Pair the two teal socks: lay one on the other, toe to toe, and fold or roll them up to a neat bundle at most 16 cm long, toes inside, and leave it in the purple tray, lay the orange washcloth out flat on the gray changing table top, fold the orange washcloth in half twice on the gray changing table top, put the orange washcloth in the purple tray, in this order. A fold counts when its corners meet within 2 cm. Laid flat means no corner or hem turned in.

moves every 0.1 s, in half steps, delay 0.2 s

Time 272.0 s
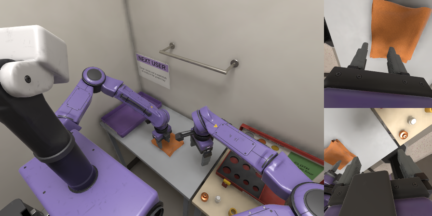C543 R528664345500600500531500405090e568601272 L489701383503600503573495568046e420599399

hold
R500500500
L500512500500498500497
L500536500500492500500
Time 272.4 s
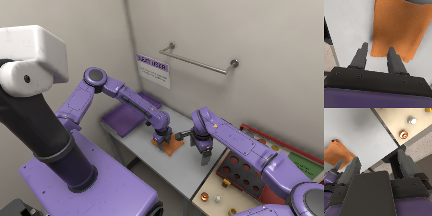C543 R528664345500600500531500405090e568601272 L489701383504600503573495568046e420599399

L500554500500490500500e518530501
L500558498e520534501
L500548500e514530501
L500534500e508522502
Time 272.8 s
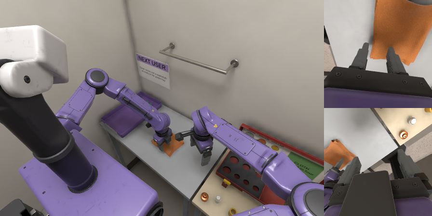C543 R527664345500600500531500405090e568601272 L489706383504600503570495571043e422602399

L500522500
L500512500
hold
hold
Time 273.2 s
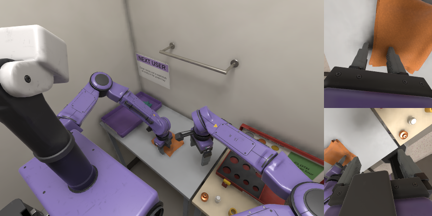C543 R527664345500600500531500405090e568601272 L489712383504600503569495572043e424605400

hold
L500504502500500500493
L502504504502500500484
L504504506
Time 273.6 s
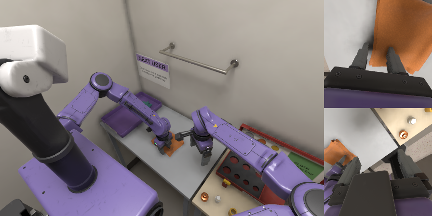C543 R527664345500600500531500405090e568601272 L489712383504600504569494572039e424605400

L504504506502500498490
L506504508504500496500
L504506506504500496491
L506506508506500496500
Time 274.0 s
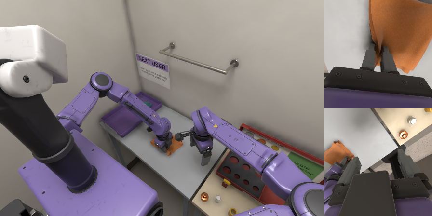C543 R527664345500600500531500405090e568601272 L490711384505600505569492572018e424605399

L506506508506500496494
L506506506504500496494
L504506506504500496495
L502506504502500498495
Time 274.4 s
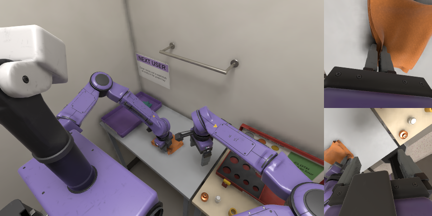C543 R527664345500600500531500405090e568601272 L491711385508599509569488571010e424604399

L500502504500500498495
L502488504500500500500
L502472506
L504456506e486480501
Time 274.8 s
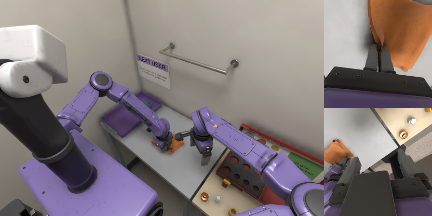C543 R527664345500600500531500405090e568601272 L491711385509599509569487571008e424604399

L504452506
L504460504
hold
hold
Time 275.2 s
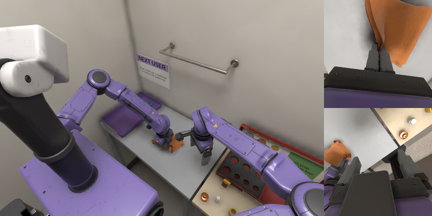C543 R527664345500600500531500405090e568601272 L492704386509599509569487571007e422600399

hold
hold
hold
L509470512
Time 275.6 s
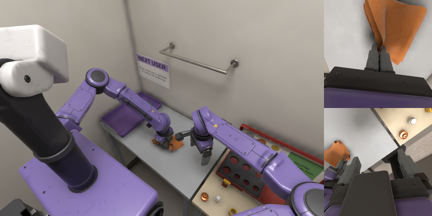C543 R528664345500600500531500405090e568601272 L492703386509599509569487571007e422600399

L517440523
L522412533
L518400535502500500500e474460495
L510394534
L500392534
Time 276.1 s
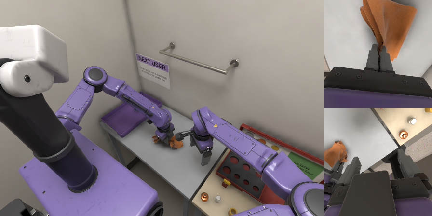C543 R528664345500600500531500405090e568601272 L495693390509599510569487571007e419595398

L488390537
L474392543500498500500e440460495
L453404554e420472500
L429420568502496498500
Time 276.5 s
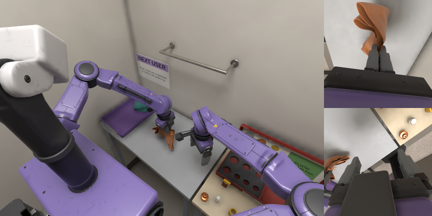C543 R528664345500600500531500405090e568601272 L494678395509599510569486571007e412588398

L412440579502496498500
L400454585504496498500
L394466587504496498500e382516496
L392476590504496498500e384528494
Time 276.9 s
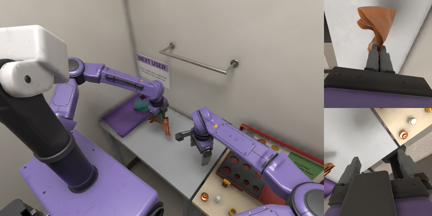C543 R527664345500600500531500405090e568601272 L482664407511599511567484572007e396586398

L391486592e389538492
L391496596502498498500e399542487
L391502598e407546485
L391506598504500498500
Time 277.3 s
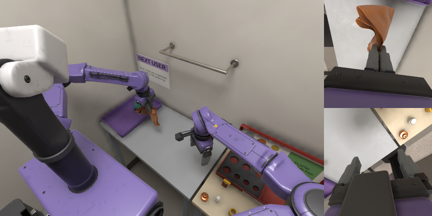C543 R527664345500600500531500405090e568601272 L466661421513598513566482573007e378590397

L395508593
L398514589504498500500
L408520581
L418526572
